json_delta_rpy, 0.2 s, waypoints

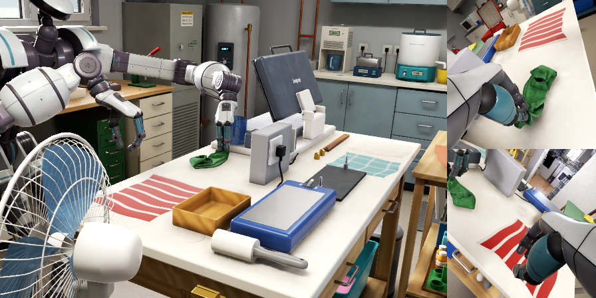R 661 -189 1010, 0 0 -100, 97 23 0, 23, tips 22 36 153, 30 79 154, 6 79 154. L 787 205 930, 2 -2 -100, -50 87 -2, 0, tips 20 -48 154, 29 -66 155, 6 -65 155. Base. Camera 1574 -1301 1417, -44 85 -28, 88 47 4

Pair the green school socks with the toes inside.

{"right": {"position": {"x": 0.8, "y": -0.3, "z": -0.1}, "thumb": {"thumb_x": 0.2, "thumb_y": -0.8, "thumb_z": 0.2}, "index": {"index_x": 0.0, "index_y": 0.2, "index_z": -0.1}, "middle": {"middle_x": 0.0, "middle_y": -0.2, "middle_z": -0.1}}, "left": {"position": {"x": -1.2, "y": -17.0, "z": 13.2}, "rotation": {"roll": 9.1, "pitch": 1.8, "yaw": -9.9}, "grip": 0.01, "thumb": {"thumb_x": 4.6, "thumb_y": -34.7, "thumb_z": -14.6}, "index": {"index_x": 0.0, "index_y": 22.0, "index_z": -10.0}, "middle": {"middle_x": 0.6, "middle_y": 10.8, "middle_z": -5.9}}, "base": {"forward": -0.1, "left": 0.0, "turn_left": 0.0}}
